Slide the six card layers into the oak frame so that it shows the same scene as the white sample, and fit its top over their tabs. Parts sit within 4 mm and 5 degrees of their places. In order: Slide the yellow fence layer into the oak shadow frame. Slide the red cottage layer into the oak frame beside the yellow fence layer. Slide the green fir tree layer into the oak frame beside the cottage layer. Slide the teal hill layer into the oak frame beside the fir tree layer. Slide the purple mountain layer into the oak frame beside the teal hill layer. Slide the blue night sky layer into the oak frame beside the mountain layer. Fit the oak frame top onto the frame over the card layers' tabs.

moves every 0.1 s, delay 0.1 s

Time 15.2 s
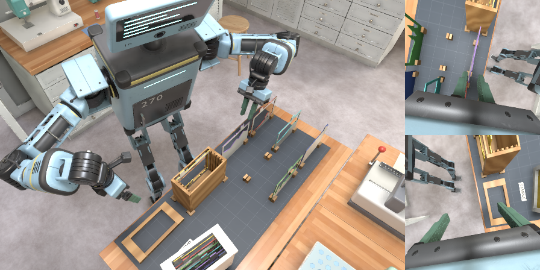C552 R441705357522594525574500433110e363687364 L544706438480595476426502568023e588678516

L533501533501500499503
L528500527
L521501520
L511505511
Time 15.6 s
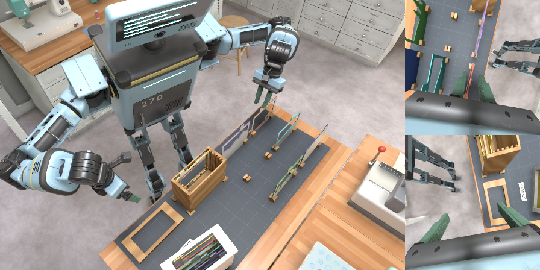C552 R441705357522594525574500433110e363687364 L558707452481595477427502568026e583675538

L503508503
L500507500
L500504499
hold
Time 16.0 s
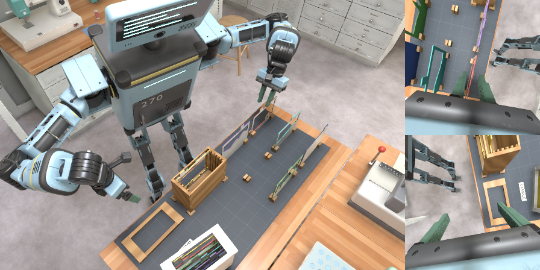C552 R441705357522594525574500433110e363687364 L561709455481595477427501568026e582675542

hold
L500500500
hold
L500501500
L499505500501500501500
L498509501
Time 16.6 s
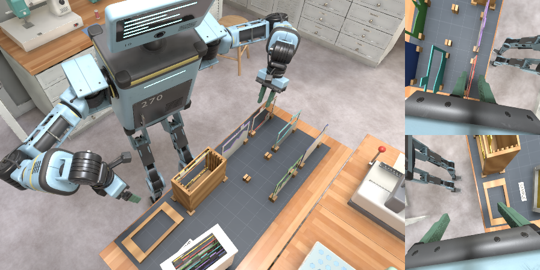C552 R441705357522594525574500433110e363687364 L561710455481596477427501568026e582675542

L499512500
L500513500
L499512500
L500508500
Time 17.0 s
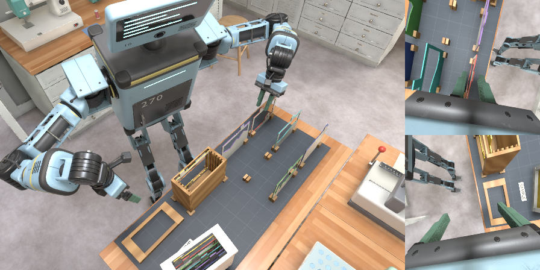C552 R441705357522594525574500433110e363687364 L561715455480596478427500568026e581676543

L500504500
hold
hold
L500500500500500500474
hold
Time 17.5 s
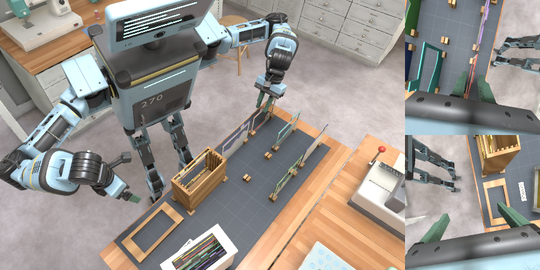C552 R441705357522594525574500433110e363687364 L560717455480596478427500568026e581676543

hold
hold
hold
hold
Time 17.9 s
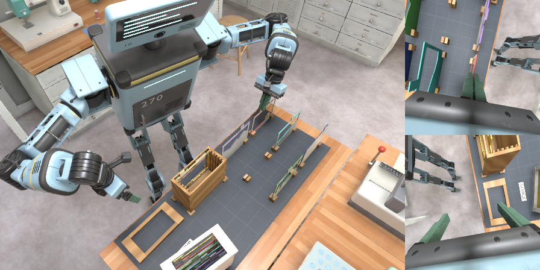C552 R441705357522594525574500433110e363687364 L561717455480596478427500568002e581676543

L500493500
L500485500
L500474500
L500464500
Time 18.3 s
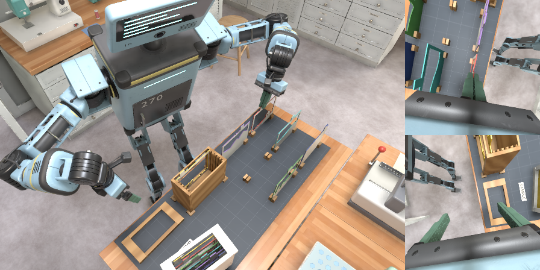C552 R441705357522594525574500433110e363687364 L561712455480596478427500568001e581675543

L499454501
L499448501
L499445500e509491475
L497446497500501501500e509488470
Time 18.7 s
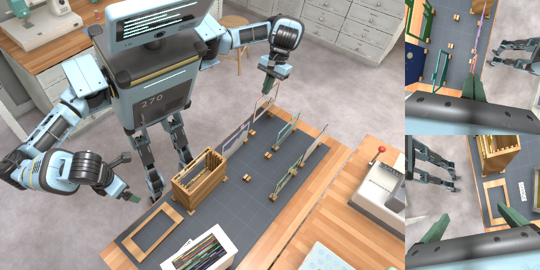C552 R441705357522594525574500433110e363687364 L561691455480596478426501568001e584674537

L490449490e509484461
L482455481
L473471471e505480451
L466485463e501479451
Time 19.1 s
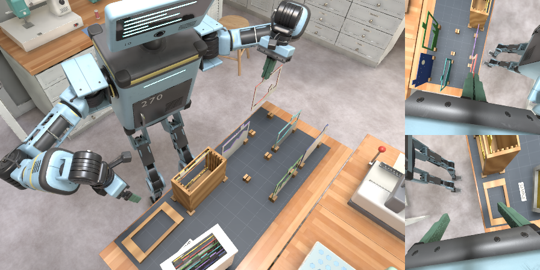C552 R441705357522594525574500433110e363687364 L555671449480595478427500568001e588667521

L463494460e498482452
L462499459500500500500e495485451
L462501459
L462501459
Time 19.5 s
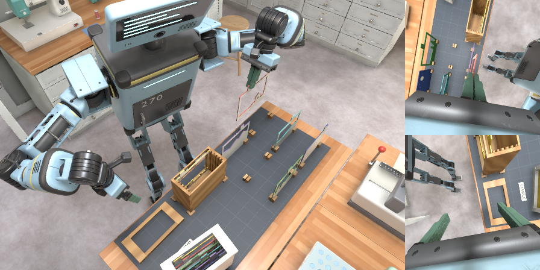C552 R441705357522594525574500433110e363687364 L539668432480596479427500568001e587659499

L462500459
L462501459
L463501459
L463501459
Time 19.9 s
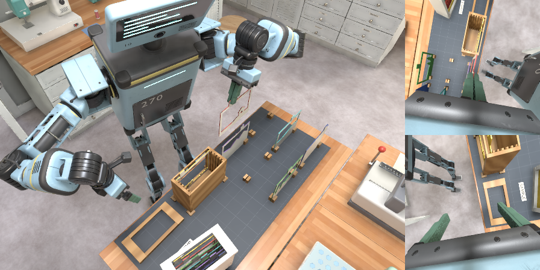C552 R441705357522594525574500433110e363687364 L522669414480596479427500568001e580655477

L462500459
L462500459
L462501459
L463502460e466491467
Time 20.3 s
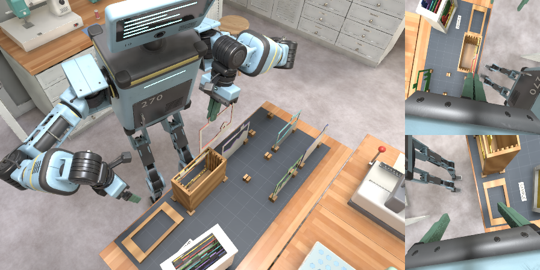C552 R441705357522594525574500433110e363687364 L506669396481596479427500568001e568651458

L466506462499499500500
L471511467
L481518478499500500500
L491522489
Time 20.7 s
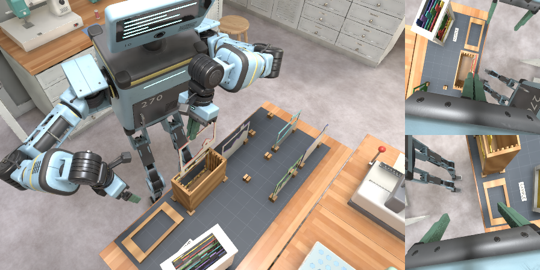C552 R441705357522594525574500433110e363688364 L491673381481596478426501568001e554649445

L498518496
L500511499
L500507500
L500504500
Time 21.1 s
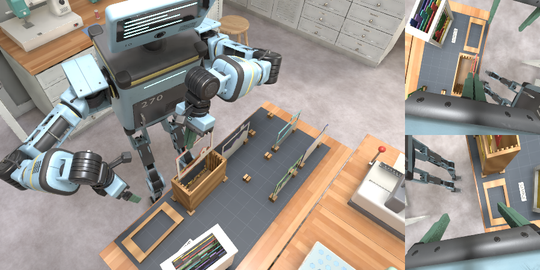C552 R441705357522594525574500433110e363688364 L490680380481596477426501568001e553653443

L501502500
L501501500
L500501500
hold
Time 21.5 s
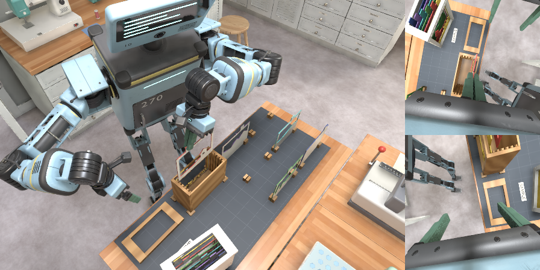C552 R441705357522594525574500433110e363688364 L490681380481596477426501568001e553653443

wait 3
L500502500
L499503500
L500505500
L500505500
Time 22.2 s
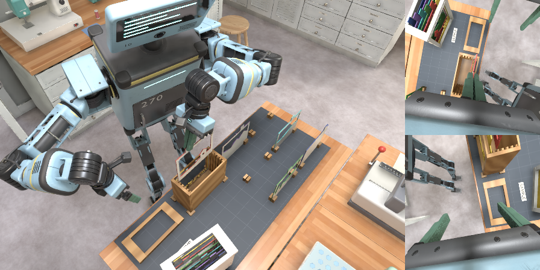C552 R441705357522594525574500433110e363688364 L490681380481596477426501568001e553654443

L500505500
L500505500
hold
hold
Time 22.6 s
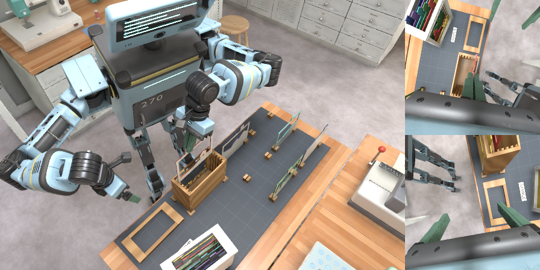C552 R441705357522594525574500433110e363688364 L490684380481595477427501568001e554655443

L500500500
hold
L500501500
L500506499
L500514499
L500526499
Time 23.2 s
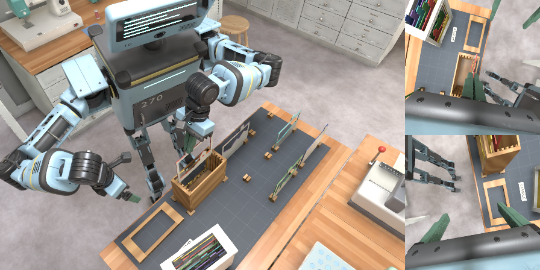C552 R441705357522594525574500433110e363688364 L490685379481596477426501568001e554656443

L500536500500500499500
L500541500
L500541499
L501536499
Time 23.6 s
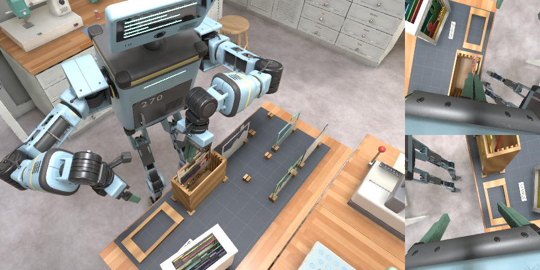C552 R441705357522594525574500433110e363688364 L490699379482596478427502568001e556663443

L501530500
L500521500
L500513500
L501507499
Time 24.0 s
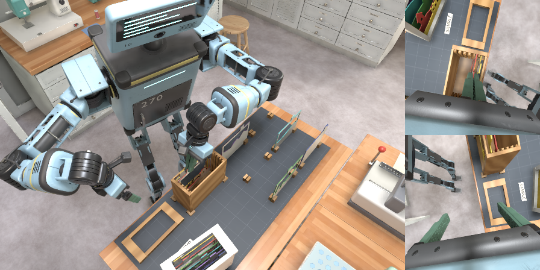C552 R441705357522594525574500433110e363688364 L490712379481596478427502568001e557670443

L501503499500500500514
hold
hold
hold
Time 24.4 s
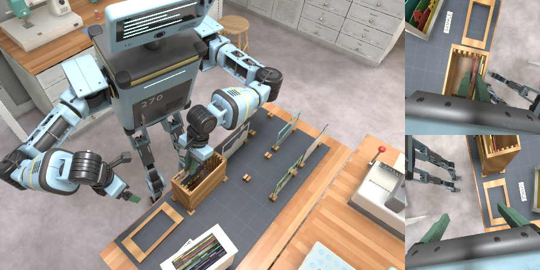C552 R441705357522594525574500433110e363688364 L490714379481596478427502568015e557672443

hold
hold
hold
L501493502
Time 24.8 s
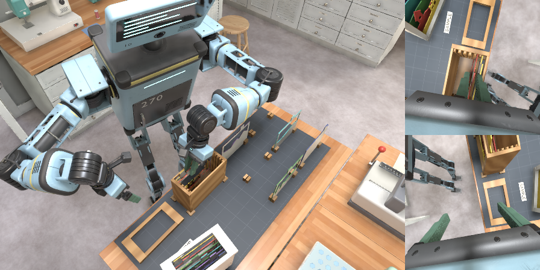C552 R441705357522594525574500433110e363688364 L490714379481596478427502568015e557672443

L505486504
L518481505
L532481505500500501503
L545487504
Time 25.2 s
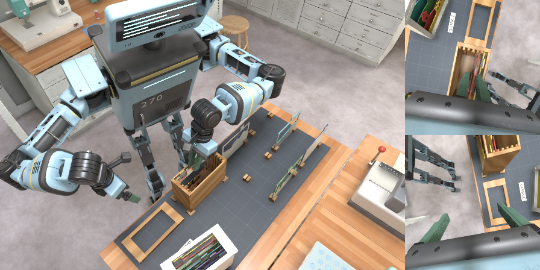C552 R441705357522594525574500433110e363688364 L495708381481596477427502568016e560669445

L553496503499500501500
L556500502
L556500501e521502527
L556501501499500500500e518501525
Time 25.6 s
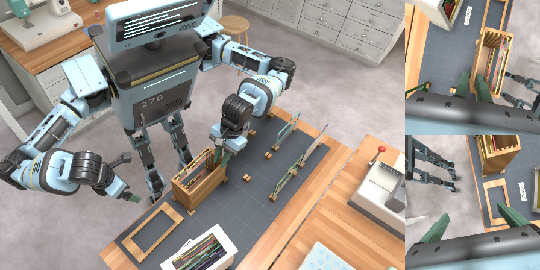C552 R441705357522594525574500433110e363688364 L518706382480595477427501568018e570670456

L556501501499500501504
L556502501499500501500
L556500501
L556500501499500500500
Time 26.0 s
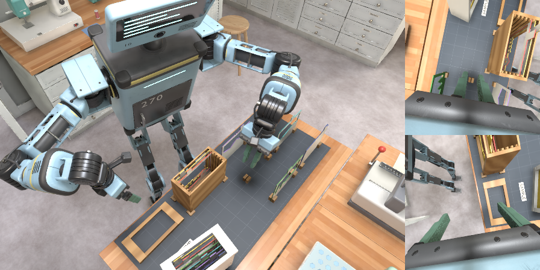C552 R441705357522594525574500433110e363687364 L542706382479595475427501568022e578672466

L555500501499500501503
L552501501
L548501501499500500500
L540500501
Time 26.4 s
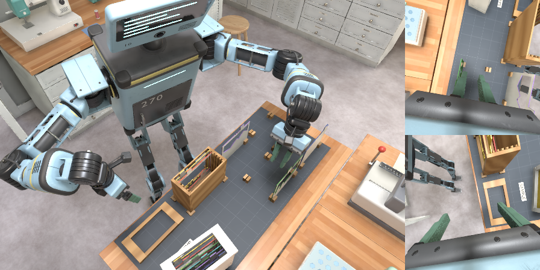C552 R441705357522594525574500433110e363687364 L566706383477594475427501568025e580673471

L530501501499499500500
L516504500
L505508500
L500507499
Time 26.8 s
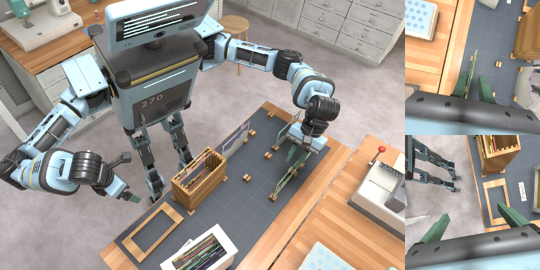C552 R441705357522594525574500433110e363687364 L577708383477594473427501568025e581673472

L499504499
hold
L500501500
hold
hold
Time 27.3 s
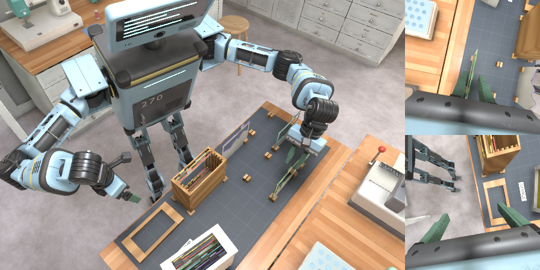C552 R441705357522594525574500433110e363687364 L576709383477594473427501568025e581674473

L499505501501500500500
L498511501
L499515500
L500514500
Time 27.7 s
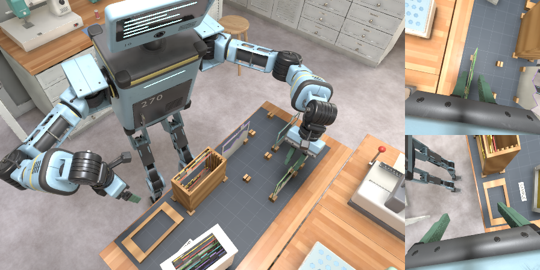C552 R441705357522594525574500433110e363687364 L576713383477594474427501568025e581675473

L500511500
L500508500
L500504500
hold
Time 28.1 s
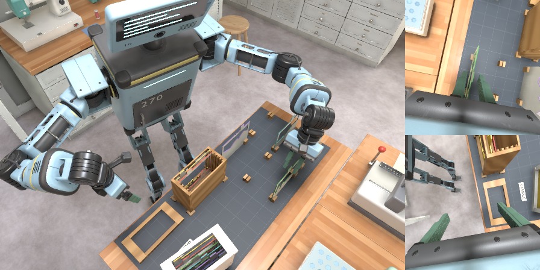C552 R441705357522594525574500433110e363687364 L576717383477594474427501568025e581678473

hold
L500500500501500500475
hold
hold
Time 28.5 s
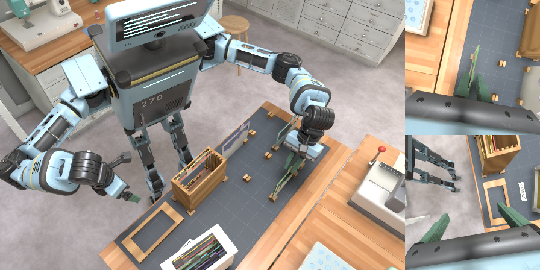C552 R441705357522594525574500433110e363687364 L576717383477594475427500568009e581678473

hold
hold
hold
L500493500
L500485500
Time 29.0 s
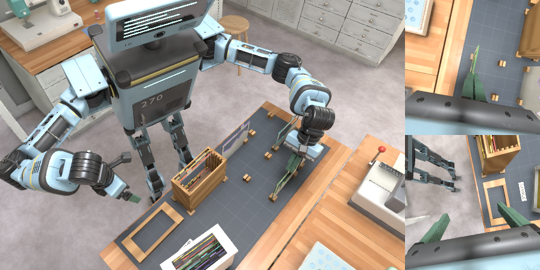C552 R441705357522594525574500433110e363687364 L576717383477594475427500568001e581678473

L500474500
L499465501
L496455500
L492449500500501500500
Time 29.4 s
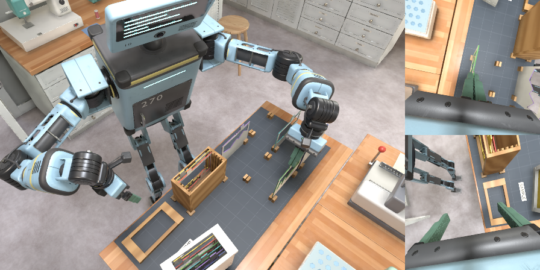C552 R441705357522594525574500433110e363687364 L576706383477594475427500568001e580673472

L485448500
L475452500e492473493
L465461500
L457468499
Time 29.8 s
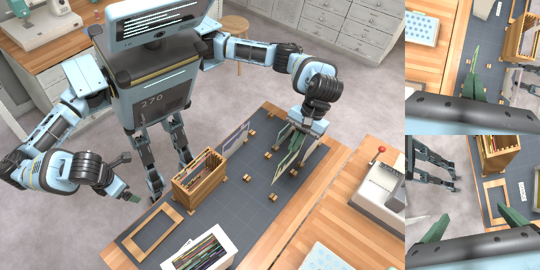C552 R441705357522594525574500433110e363687364 L570685383477594475427500568001e578662468

L451478499
L447484499
L446491499
L445496499
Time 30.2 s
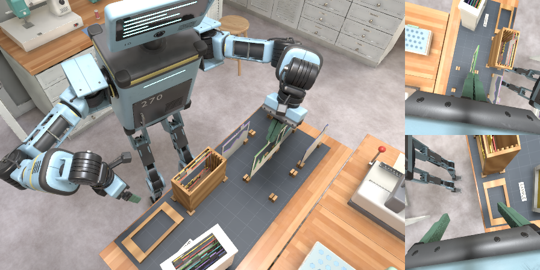C552 R441705357522594525574501433110e363687364 L549674383478594475427501568001e574656465

L445499499
L445500499
L444501499
L445502498e483490484
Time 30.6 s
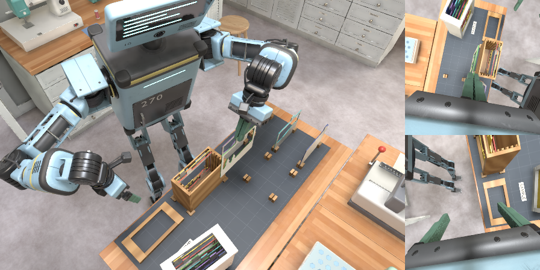C552 R441705357522594525574500433110e363687364 L525673382478594475427501568001e569654459

L448502498e482491484
L453504499
L464508499
L477513500
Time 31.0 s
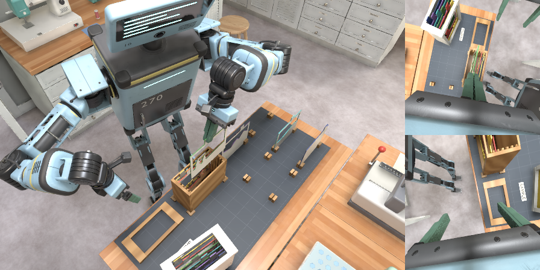C552 R441705357522594525574500433110e363687364 L502674382478594475427501568001e561650451

L490513500
L497510500
L500507500
L501505500
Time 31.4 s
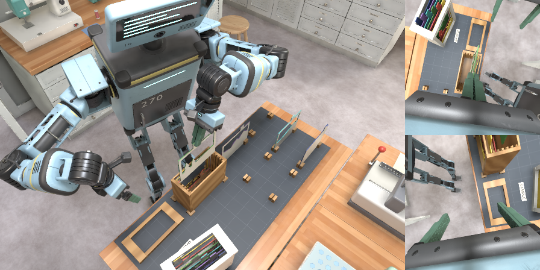C552 R441705357522594525574500433110e363687364 L496679382478594474427501568001e559652449

L501503500499499500500
L500501500
L500500500500500500500
hold
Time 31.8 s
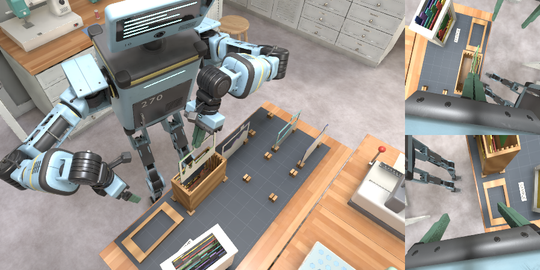C552 R441705357522594525574500433110e363687364 L496681382478594474426502568001e560653449

hold
hold
L500501500
L499502500
L499504500
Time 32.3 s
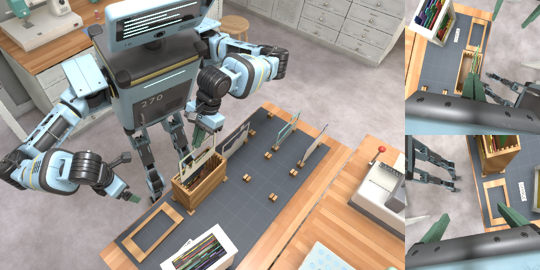C552 R441705357522594525574500433110e363687364 L496681382478594474427501568001e560653449

L500505500
L501506500
L500505500
L500504500
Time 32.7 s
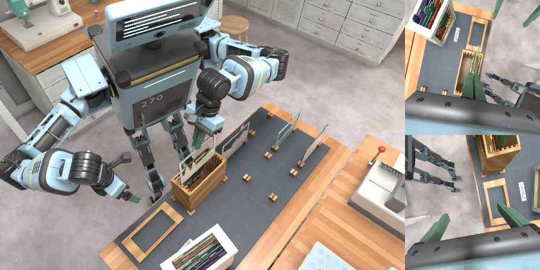C552 R441705357522594525574500433110e363687364 L496683382478594474427501568001e560654449

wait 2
L500500500
hold
L500503500
L499509500
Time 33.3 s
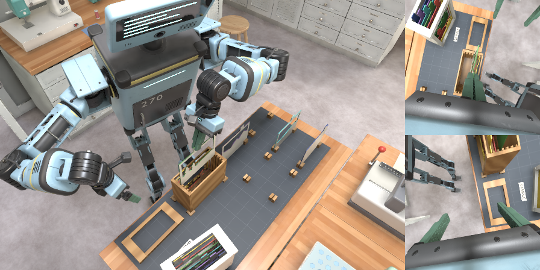C552 R441705357522594525574500433110e363687364 L496684382478594474427501568001e560655449

L499520499
L500531499
L501539499
L501542500
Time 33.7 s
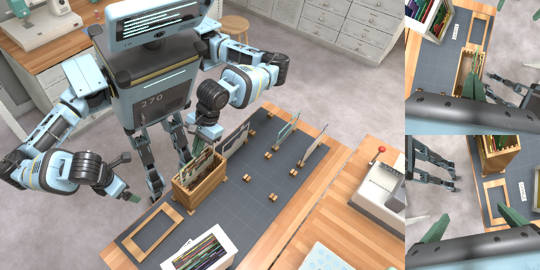C552 R441705357522594525574500433110e363687364 L496694381478594474427501568001e562659449

L500540500
L500534500
L500524500
L501516500
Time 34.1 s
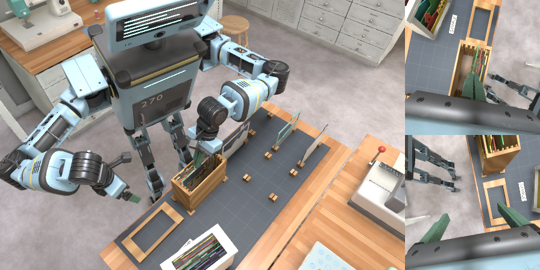C552 R441705357522594525574500433110e363687364 L496710382477594474427501568001e564668449

L501509499
L500505499
L500502500500500500514
hold
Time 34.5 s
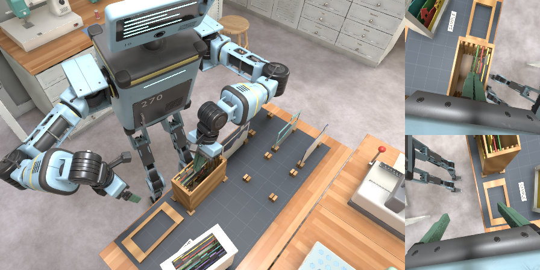C552 R441705357522594525574500433110e363687364 L496714382477594474427501568001e564671449

hold
hold
hold
hold
L501495501
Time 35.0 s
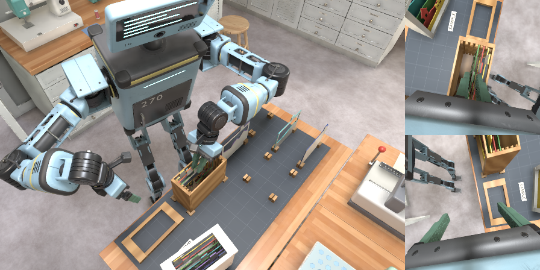C552 R441705357522594525574500433110e363687364 L496714382477594474427501568015e564671449

L504488504
L512482510
L522481517
L533486523
